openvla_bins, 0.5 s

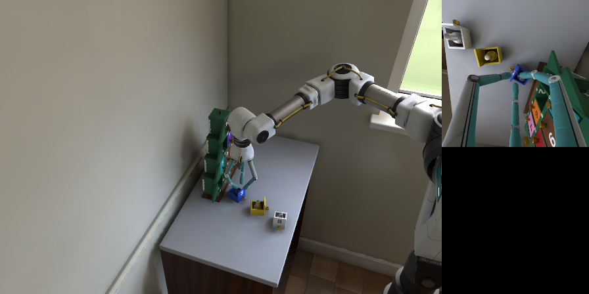R 75 141 1468, 1 77 64, -77 -40 49, 21, tips 0 -17 199, 15 9 199, -14 8 199. Base. Camera 1912, -1 -77 -64

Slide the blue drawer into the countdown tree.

128 133 131 128 129 129 32 128 128 128 128 128 128 128 128 128 128 128 128
